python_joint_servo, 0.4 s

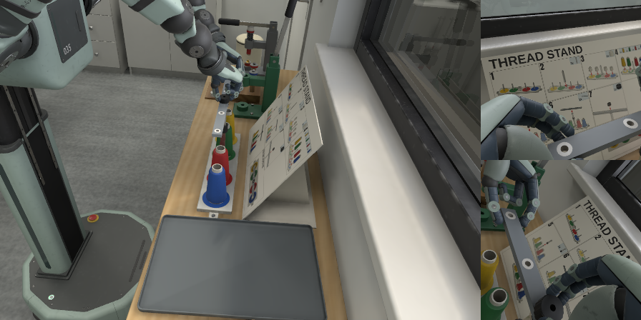R joints 136 11 35 110 10 -1 -22, 496 -2 1008, -11 15 -98, 84 54 -1, 20, tips 12 24 104, 21 56 105, 6 57 105, -8 34 51. L joints 129 51 24 120 -4 8 -19, 498 133 991, -1 -71 -71, -100 1 1, 22, tips 12 -22 104, 20 -57 105, 6 -57 105, -8 -34 55. Torso joints 755. Base. Camera 558 -787 1430, -1 78 -62, 100 6 7
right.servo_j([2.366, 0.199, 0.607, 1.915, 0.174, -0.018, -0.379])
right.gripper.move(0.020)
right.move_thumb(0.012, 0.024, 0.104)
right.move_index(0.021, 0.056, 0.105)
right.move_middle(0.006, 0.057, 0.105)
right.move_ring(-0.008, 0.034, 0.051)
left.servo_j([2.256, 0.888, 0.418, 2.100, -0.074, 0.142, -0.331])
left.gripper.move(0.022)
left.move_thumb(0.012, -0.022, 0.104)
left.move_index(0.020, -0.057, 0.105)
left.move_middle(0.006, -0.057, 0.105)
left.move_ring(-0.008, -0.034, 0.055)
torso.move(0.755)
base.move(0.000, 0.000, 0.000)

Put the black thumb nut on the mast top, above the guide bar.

right.servo_j([2.441, -0.113, 0.763, 1.943, 0.737, 0.061, 0.672])
right.gripper.move(0.005)
right.move_thumb(0.013, 0.034, 0.101)
right.move_index(0.020, 0.050, 0.103)
right.move_middle(0.005, 0.052, 0.103)
right.move_ring(-0.008, 0.034, 0.049)
left.servo_j([2.255, 0.886, 0.419, 2.099, -0.073, 0.142, -0.330])
left.gripper.move(0.021)
left.move_thumb(0.012, -0.023, 0.104)
left.move_index(0.020, -0.056, 0.106)
left.move_ring(-0.008, -0.034, 0.056)
